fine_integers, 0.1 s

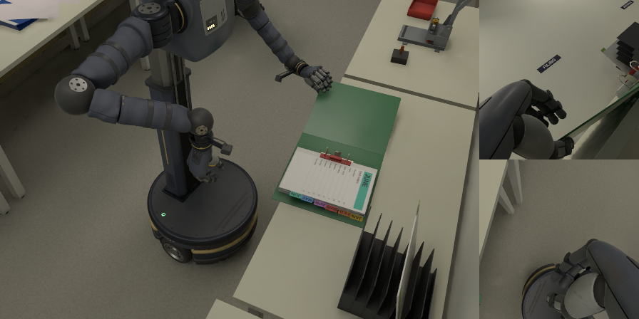R 353 -330 961, 13 60 -79, -17 -77 -62, 13, tips 15 33 124, 21 61 126, 4 61 126, -13 62 122, -27 63 109. L 380 368 814, 86 -24 -44, -33 39 -86, 27, tips 15 -25 124, 21 -67 125, 4 -67 125, -13 -67 121, -27 -70 109. Base. Camera 908 -1050 1990, -38 57 -73, 84 55 0
35340,-33047,96090,-24659,2638,-959,1283,1511,3291,12433,2095,6080,12562,356,6067,12572,-1287,6158,12190,-2748,6321,10946,37969,36776,81367,-10503,19010,-9390,2670,1516,-2530,12430,2077,-6717,12523,431,-6683,12525,-1262,-6730,12124,-2743,-6975,10908,0,0,0

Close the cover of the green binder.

35351,-33083,96077,-24657,2640,-960,1264,1525,3299,12434,2096,6048,12495,359,6051,12565,-1283,6141,12184,-2756,6315,10948,38428,34194,86255,-8062,18996,-8202,1977,1516,-3230,12330,2077,-6417,12523,431,-6483,12525,-1262,-6230,12124,-2743,-6375,10908,1,0,-4
